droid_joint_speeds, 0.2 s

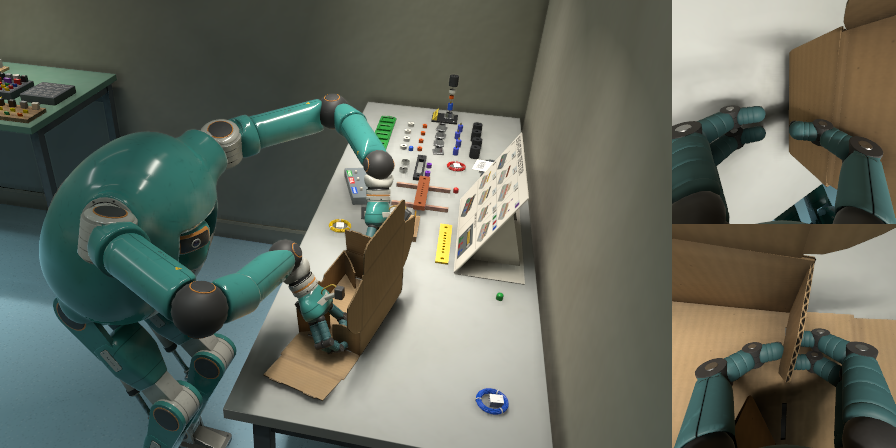R joints 112 56 -87 121 -133 85 9, 557 -109 8, 63 -10 -77, -6 -100 8, 1, tips 0 -8 129, 12 12 133, -12 7 125. L joints 110 77 -77 106 -75 59 -47, 553 143 63, 17 -43 -89, -18 -90 40, 23, tips 0 14 123, 12 -26 131, -12 -26 131. Torso joints 351. Base. Camera 844 -1061 943, -27 80 -53, 94 34 3

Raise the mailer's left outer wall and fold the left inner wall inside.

[0.01, 0.21, 0.06, 0.13, 0.03, -0.16, -0.12, 1.00, 0.000, 0.000, 0.000, 0.000, 0.000, 0.000, 0.000, 0.000, 0.000, 0.01, 0.10, -0.03, 0.14, -0.27, -0.04, 0.18, 0.60, 0.000, 0.029, 0.004, 0.000, 0.000, 0.000, 0.000, 0.000, 0.000, 0.000, 0.000, -0.001, -0.01]
